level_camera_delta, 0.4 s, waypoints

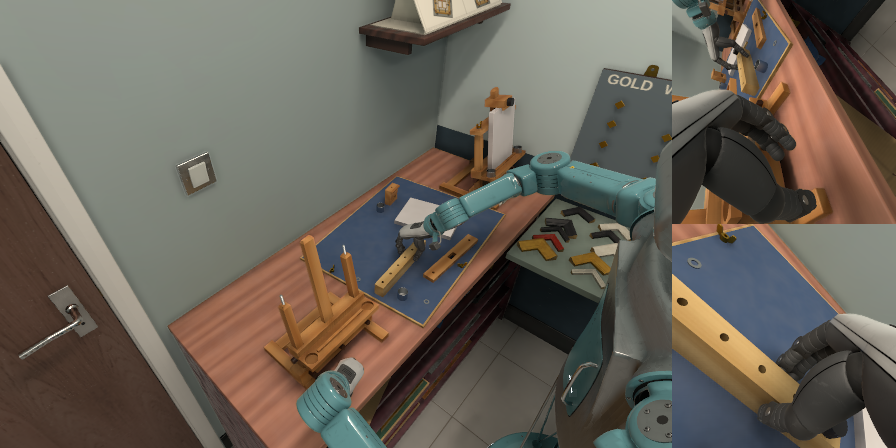R 179 860 874, 0 100 0, -78 0 63, 23, tips 15 28 124, 23 65 126, 7 66 125. L -37 815 425, -25 95 19, -53 3 -84, 43, tips 15 -18 124, 24 -76 126, 6 -76 126. Base. Camera 1696, -4 64 77, 100 6 0

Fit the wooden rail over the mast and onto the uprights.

R485500494501499500485t505536484i497479493m498481492 L500500500500500500501t500501500i500500500m500499500 B500500500
